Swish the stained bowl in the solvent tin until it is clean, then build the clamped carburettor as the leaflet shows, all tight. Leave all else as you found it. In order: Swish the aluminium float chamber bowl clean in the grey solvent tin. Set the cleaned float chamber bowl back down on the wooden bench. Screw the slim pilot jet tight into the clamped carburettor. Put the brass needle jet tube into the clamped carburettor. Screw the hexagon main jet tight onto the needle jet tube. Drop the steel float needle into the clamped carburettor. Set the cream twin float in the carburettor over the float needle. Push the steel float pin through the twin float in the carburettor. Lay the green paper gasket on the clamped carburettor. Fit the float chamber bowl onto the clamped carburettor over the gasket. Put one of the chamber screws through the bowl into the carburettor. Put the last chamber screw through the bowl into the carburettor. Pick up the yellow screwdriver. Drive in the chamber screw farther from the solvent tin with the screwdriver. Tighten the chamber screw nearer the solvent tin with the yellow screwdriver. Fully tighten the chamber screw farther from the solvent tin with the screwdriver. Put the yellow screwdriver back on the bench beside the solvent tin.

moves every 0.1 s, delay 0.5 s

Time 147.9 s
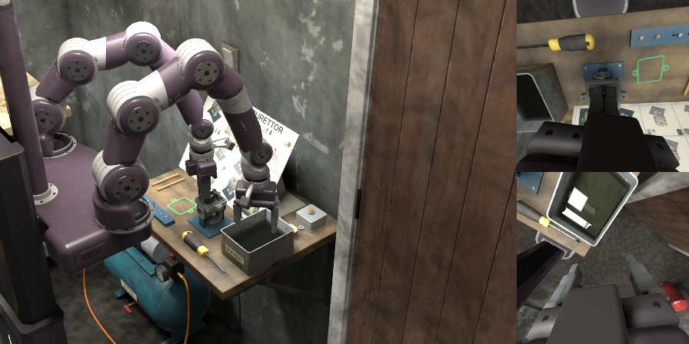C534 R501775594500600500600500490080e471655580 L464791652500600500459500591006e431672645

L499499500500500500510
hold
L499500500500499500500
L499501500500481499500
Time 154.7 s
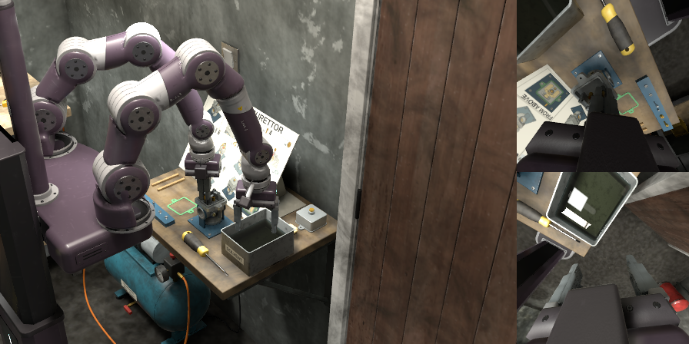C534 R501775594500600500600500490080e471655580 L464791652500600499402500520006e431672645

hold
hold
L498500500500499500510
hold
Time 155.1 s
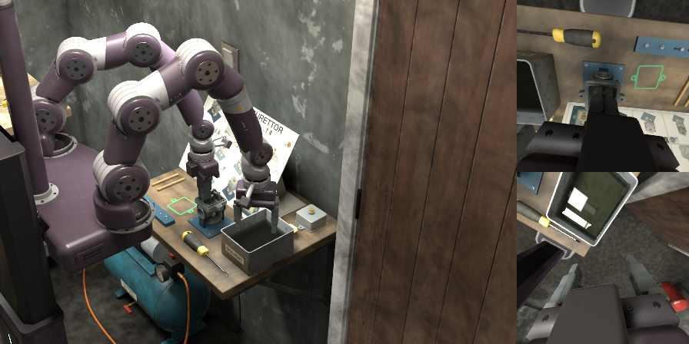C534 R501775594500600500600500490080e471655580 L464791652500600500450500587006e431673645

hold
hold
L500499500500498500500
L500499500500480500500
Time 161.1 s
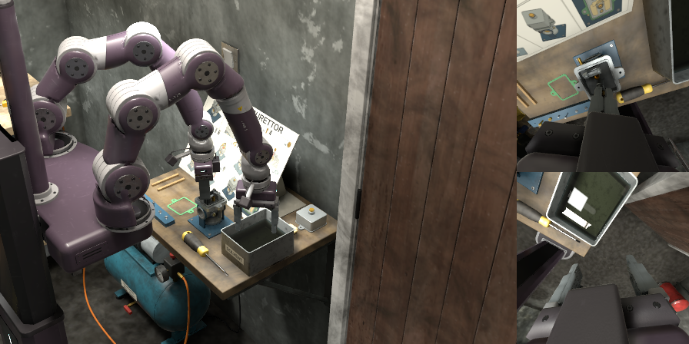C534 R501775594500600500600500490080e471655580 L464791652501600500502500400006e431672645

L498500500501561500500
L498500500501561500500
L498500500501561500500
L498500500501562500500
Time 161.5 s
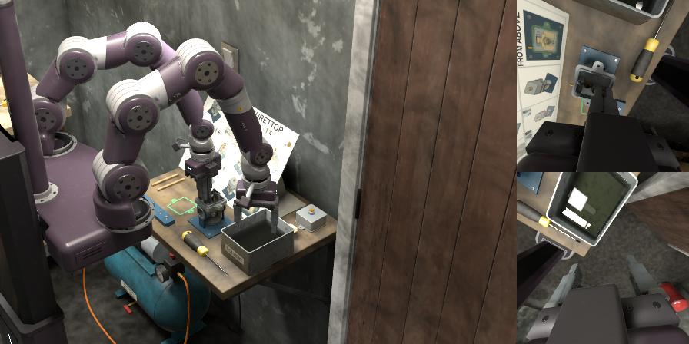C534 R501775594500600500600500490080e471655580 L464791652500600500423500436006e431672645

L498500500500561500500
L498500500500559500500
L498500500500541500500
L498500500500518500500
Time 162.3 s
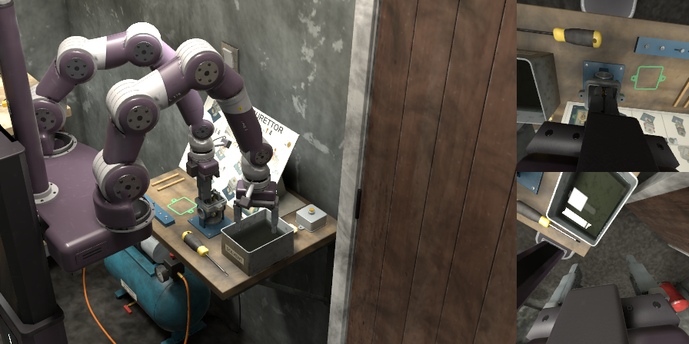C534 R501775594500600500600500490080e471655580 L464791652500600500449500586006e431672645

L499499500500498500500
L500499500500479500500
L500499500500456500500
L499499500500442499500
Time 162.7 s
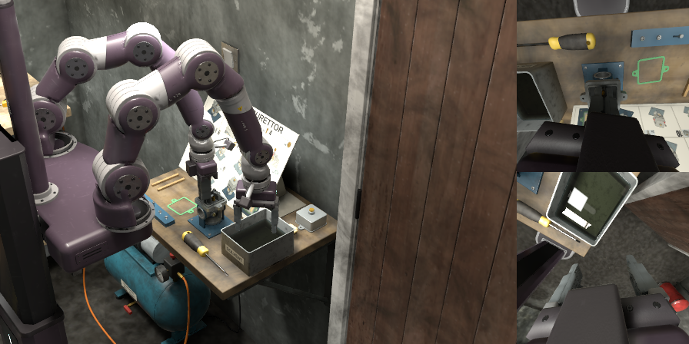C534 R501775594500600500600500490080e471655580 L464791652500600500457500590006e431672645

L499499500500439499500
L499499500500438500500
L499499500499438500500
L499499500499439500500
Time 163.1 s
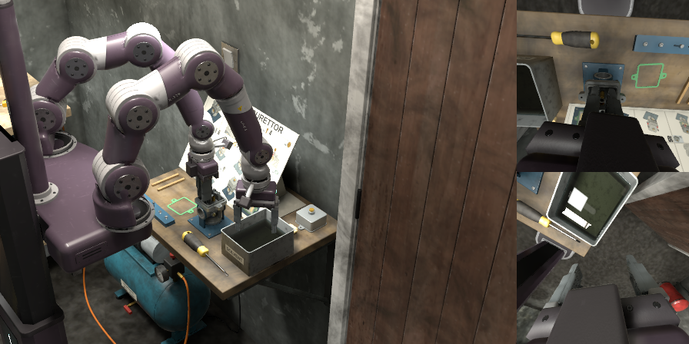C534 R501775594500600500600500490080e471655580 L464791652499600500440500580016e431673645

L498499500500439500500
L498499500500439500500
L499499500500438500500
L499499500499438500500
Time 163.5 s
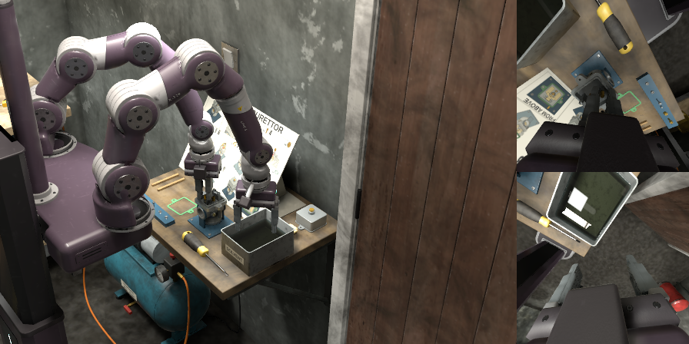C534 R501775594500600500600500490080e471655580 L464791652500600500400500504016e431672645

L499499500499439500500
L498499500500439500500
L498500500500439500500
L499499500500439499500
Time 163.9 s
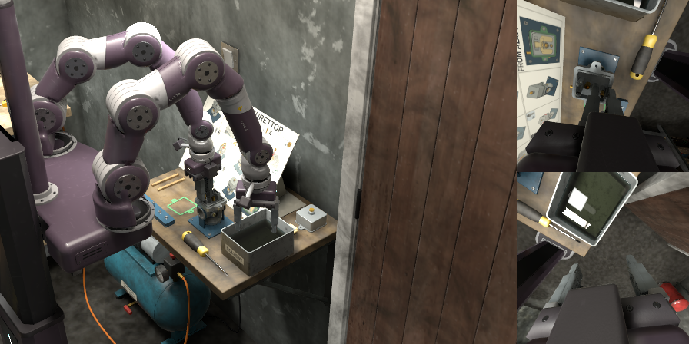C534 R501775594500600500600500490080e471655580 L464791652500600500434500425016e431672645

L499499500499439499500
L499499500499439500500
L499499500499439500500
L499499500500438500500
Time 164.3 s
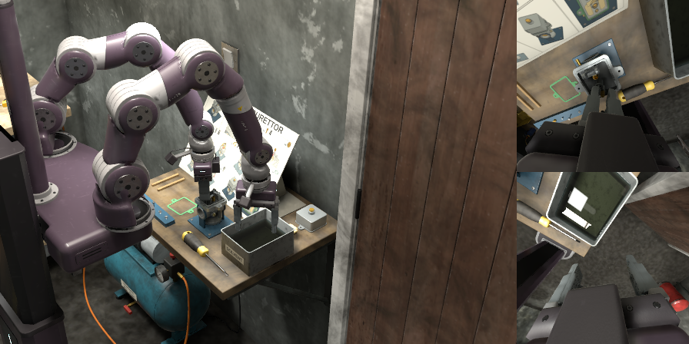C534 R501775594500600500600500490080e471655580 L464791652500600500517500402016e431672645

L498499500500438500500
L498499500500439500500
L499499500500439499500
L499499500500439499500
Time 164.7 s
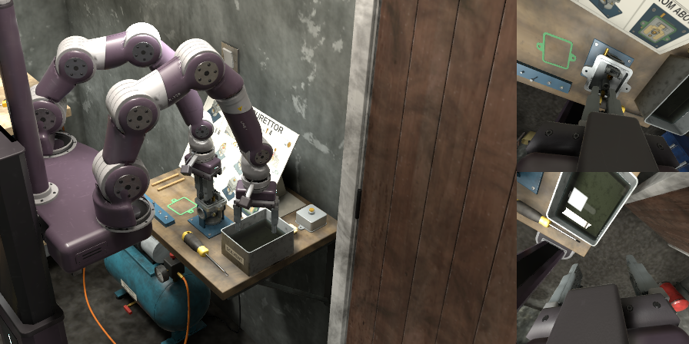C534 R501775594500600500600500490080e471655580 L464791652500600500587500451016e431672645

L499499500499438499500
L499499500499439500500
L499499500500440500500
L499499500500459500500
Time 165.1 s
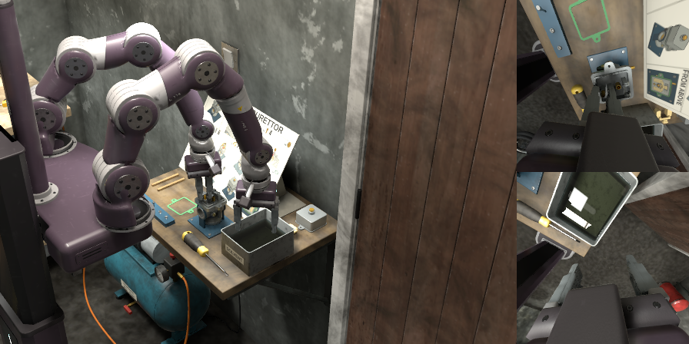C534 R501775594500600500600500490080e471655580 L464791652499600500593501538016e431672645

L498500500500482500500
hold
hold
L499499500500501499484
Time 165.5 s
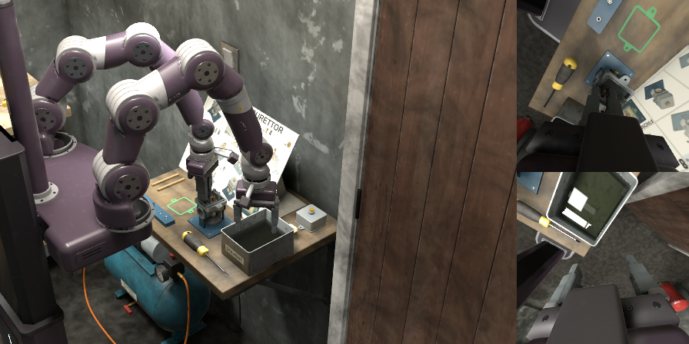C534 R501775594500600500600500490080e471655580 L464791652499600500529501596016e431672645

hold
L499499500500500500500
hold
L499499500500501500500
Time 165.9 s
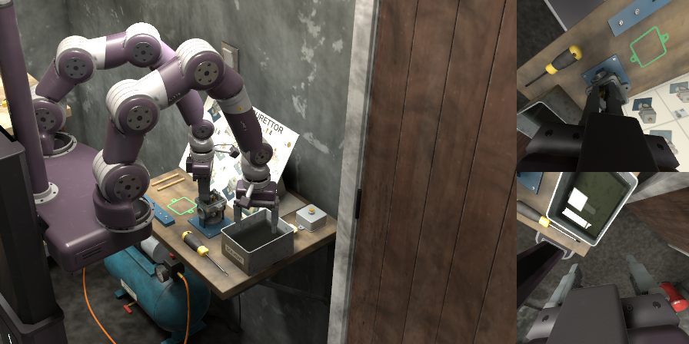C534 R501775594500600500600500490080e471655580 L464791652499600500503500600016e431673645

L499499500500520500500
L499499500500544500500
L499499500501558500500
L499499500501561500500
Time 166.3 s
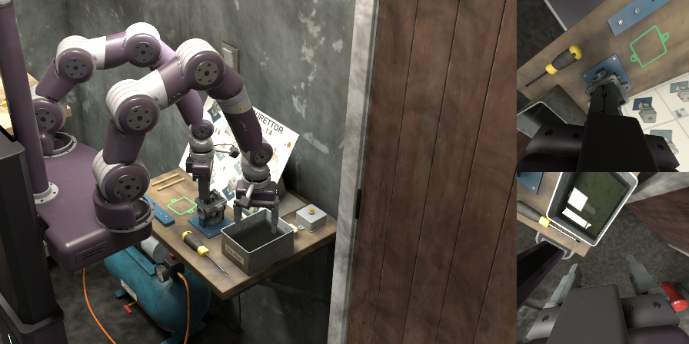C534 R501775594500600500600500490080e471655580 L464791652500600500503500600006e431672645

L499499500500561500500
L499499500500562500500
L498499499500561500500
L498499499501562500500
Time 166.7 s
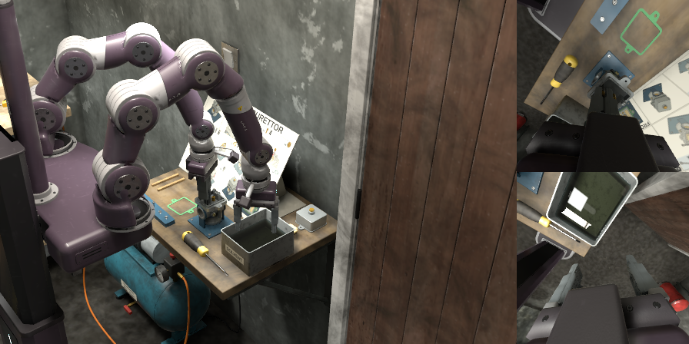C534 R501775594500600500600500490080e471655580 L464791652500600500543500590006e431673645

L498499499501562500500
L498499499500561500500
L498499499500548500500
L498499499500533500500
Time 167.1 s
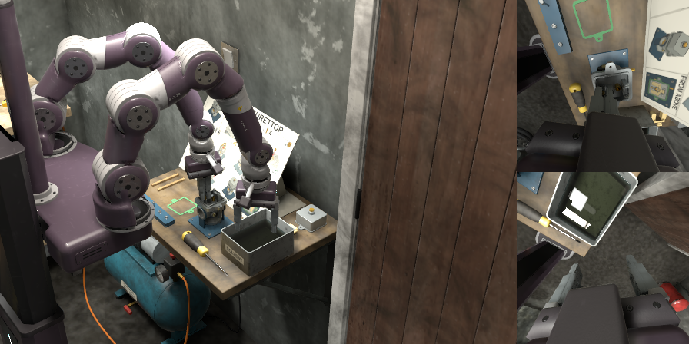C534 R501775594500600500600500490080e471655580 L464791652500600500597500524006e431673645

L498499500500523501500
L498499500500520501500
L498499500500520500500
L498499500500521500500
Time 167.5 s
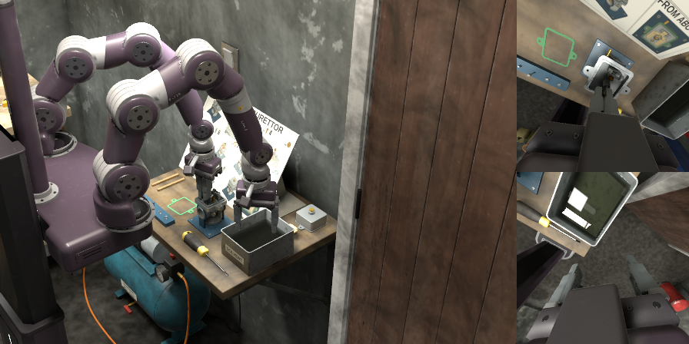C534 R501775594500600500600500490080e471655580 L464791652500600500581500441006e430672645

L498499500501533500500
L498499500501549500500
L498499500500559500500
L498499500500562500500
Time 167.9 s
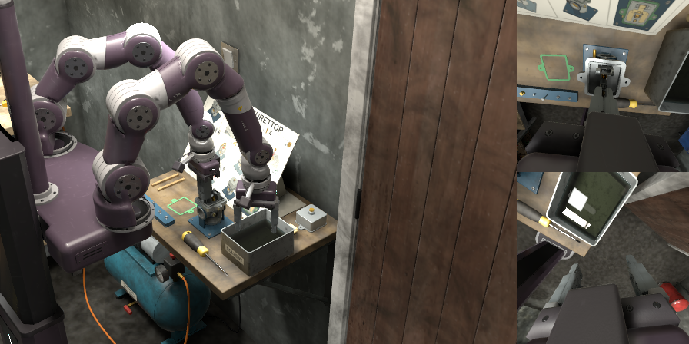C534 R501775594500600500600500490080e471655580 L464791652500600500556500417006e431673645

L498499500501562500500
L498499500501562500500
L498499500501562500500
L498499500501562500500
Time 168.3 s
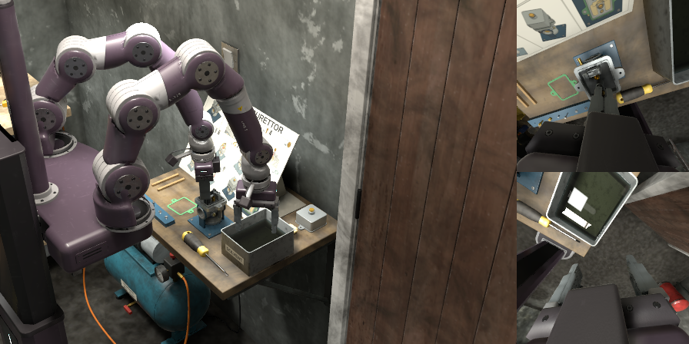C534 R501775594500600500600500490080e471655580 L464791652500600500503500400006e430672645

L498499500501562500500
L498499500501562500500
L498499500501561499500
L498499500501561499500
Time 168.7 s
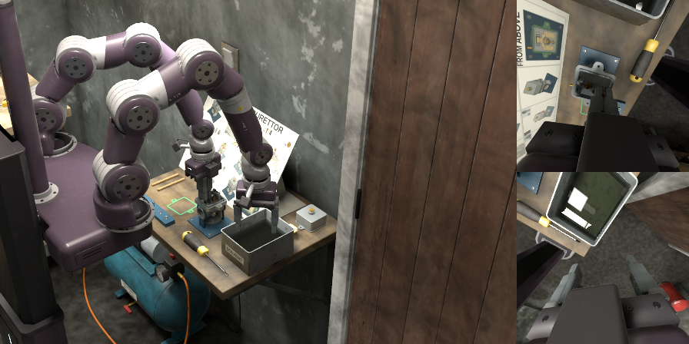C534 R501775594500600500600500490080e471655580 L464791652500600499423500436006e430673645

L498499500501562500500
L498499500500560500500
L499499500500541500500
L499499500500518500500
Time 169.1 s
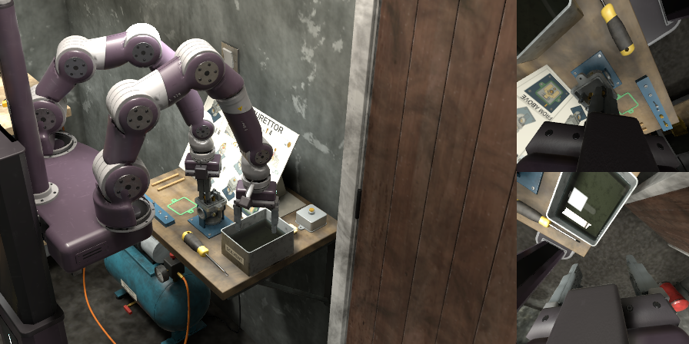C534 R501775594500600500600500490080e471655580 L464791652500600499402500519006e430673645

hold
hold
L499499500500500500510
hold
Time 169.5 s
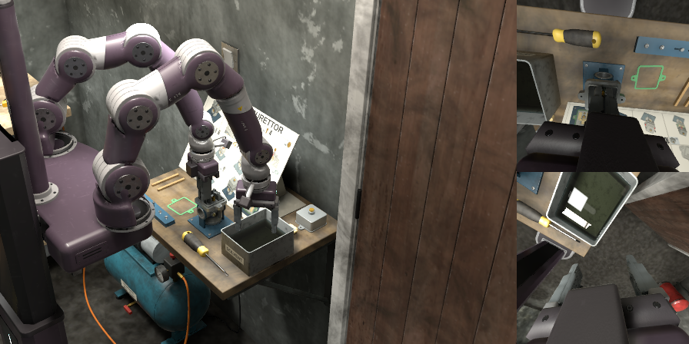C534 R501775594500600500600500490080e471655580 L464791652500600500450500587006e430673645

L499499500500498500500
L499500500500479500500
L499500500500456499500
L498499500500443499500
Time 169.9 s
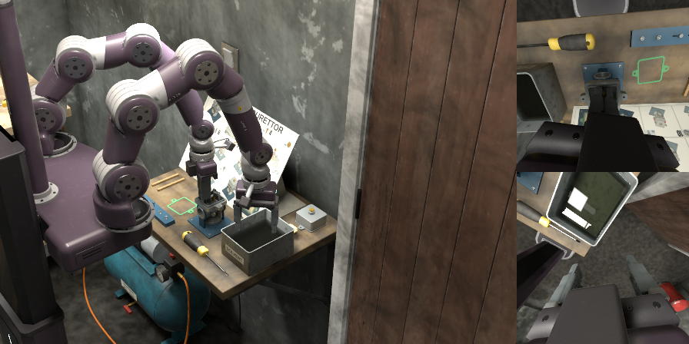C534 R501775594500600500600500490080e471655580 L464791652500600500457500590011e430673645

L498498500499440500500
L498499500499439500500
L499499500500438500500
L499499500500439500500
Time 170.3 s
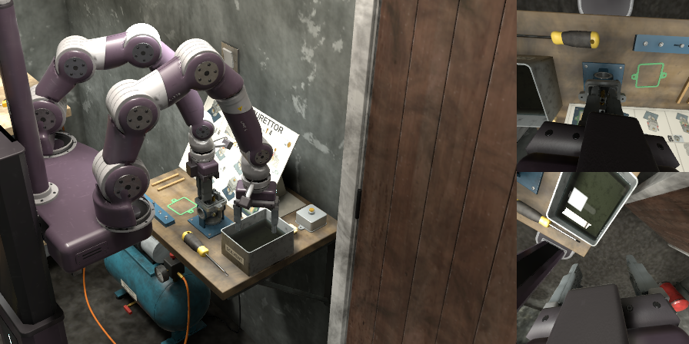C534 R501775594500600500600500490080e471655580 L464791652500600500440500580016e431673645

L499499500500439500500
L498499500499439500500
L498499500499438500500
L499499500500438500500
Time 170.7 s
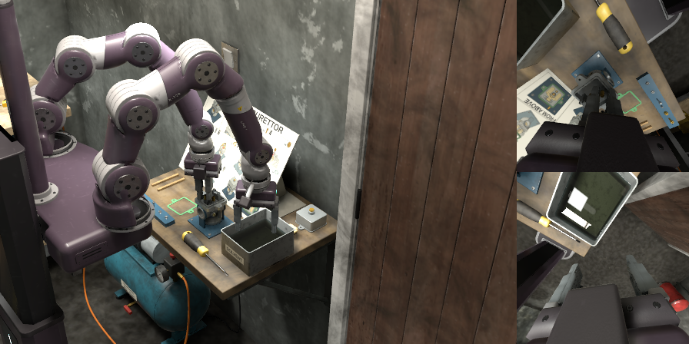C534 R501775594500600500600500490080e471655580 L464791652500600500400500505016e430673645

L499500500500439500500
L499499500499439500500
L499499500499439499500
L499499500500438500500
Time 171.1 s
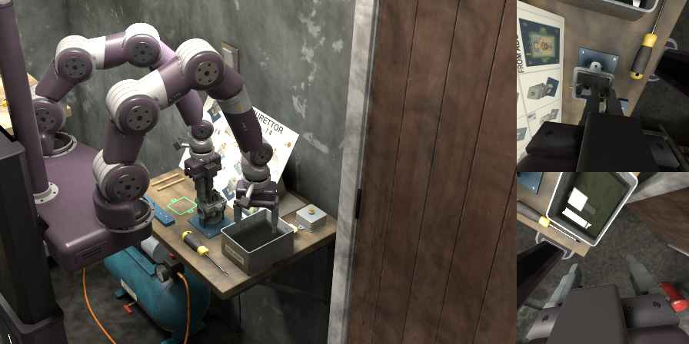C534 R501775594500600500600500490080e471655580 L464791652500600500433500426016e430673645

L498499500500439500500
L499499500500439500500
L499499500499438499500
L499499500499439499500
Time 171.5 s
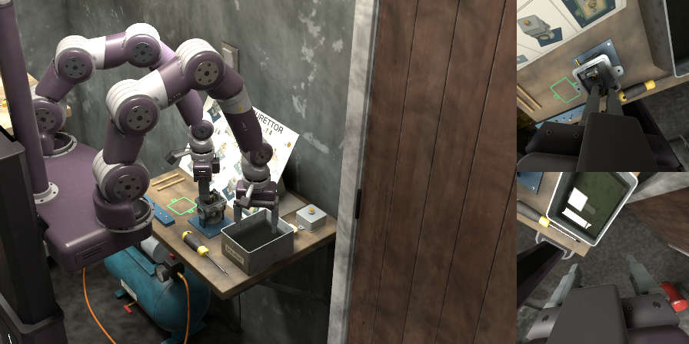C534 R501775594500600500600500490080e471655580 L464791652500600500515500401016e430673645

L498499500500440500500
L499499500500458500500
L499499500
L499499500500497500500
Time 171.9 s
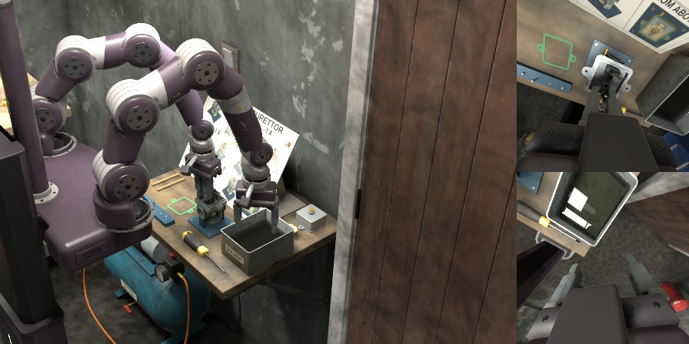C534 R501775594500600500600500490080e471655580 L464791652499600501587501450016e430673645

L499499500500500500500
L499499500500500500484
hold
hold
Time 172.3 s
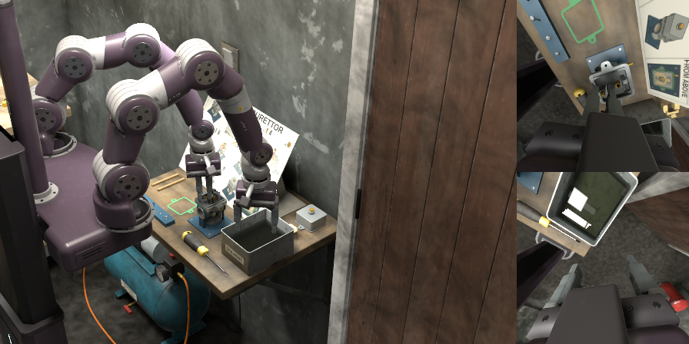C534 R501775594500600500600500490080e471655580 L464791652500600500598500518016e430673645

hold
L498500500500502499500
L498500500500520499500
L498500500500544500500
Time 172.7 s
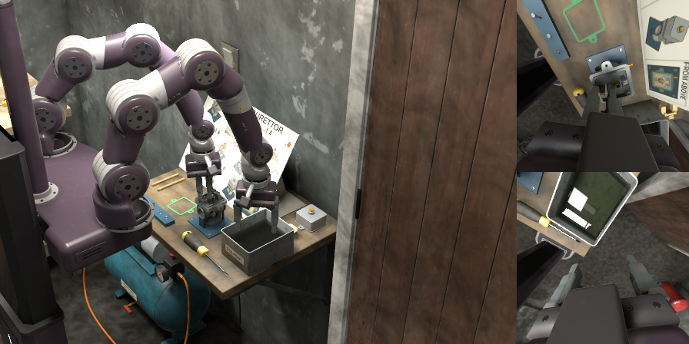C534 R501775594500600500600500490080e471655580 L464791652499600500598501518006e430673645

L498500500500558500500
L498500500500561500500
L498500500501561500500
L498500500501561500500
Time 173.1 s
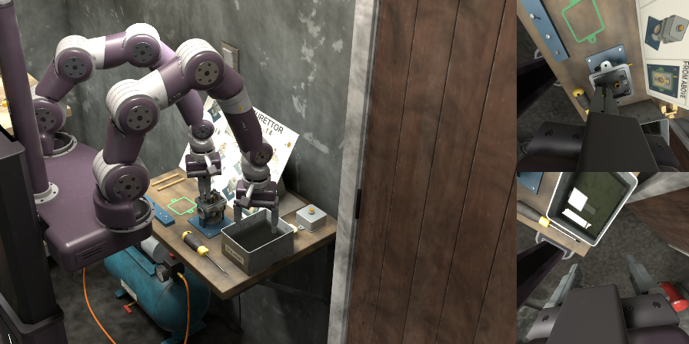C534 R501775594500600500600500490080e471655580 L464791652500600500599500514005e430673645

L498500500500561500500
L498500500500561500500
L498500500501562500500
L499500500501561500500
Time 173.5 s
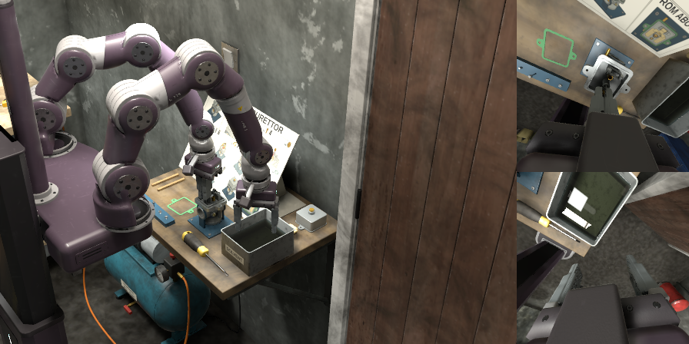C534 R501775594500600500600500490080e471655580 L464791652500600500578500438005e430673645

L499499500500477500500
hold
hold
hold
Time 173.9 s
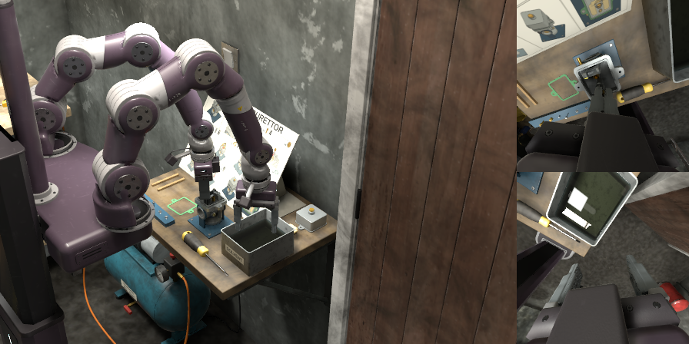C534 R501775594500600500600500490080e471655580 L464791652500600500501500400005e430673645

hold
L499499499500507500500
L499499499500514500500
L499499499500518500500
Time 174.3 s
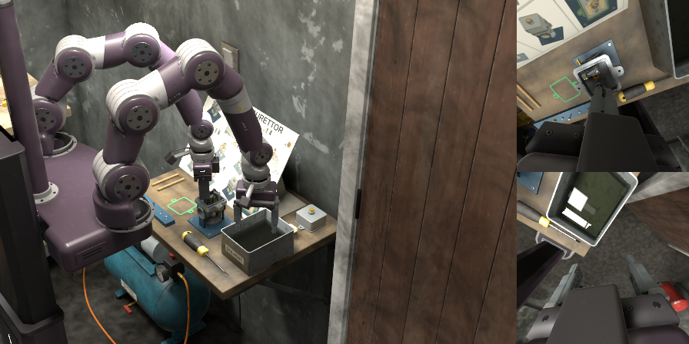C534 R501775594500600500600500490080e471655580 L464791652500600500509500400005e430673645

L499499499500519500500
L499499499500519500500
L499499499500518500500
L499499499500518500500
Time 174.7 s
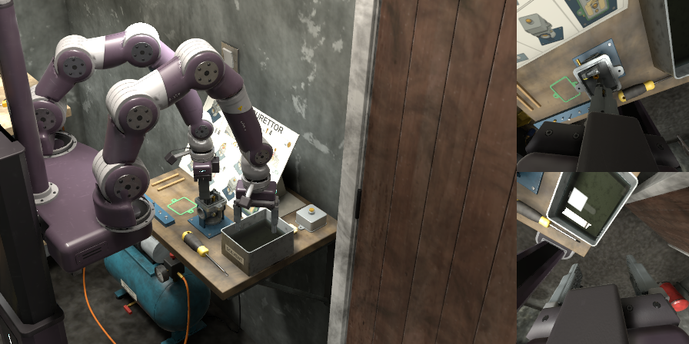C534 R501775594500600500600500490080e471655580 L464791652500600500503500400005e430673645

L499499499500517500500
L499499499500511500500
L499499499500505499500
hold
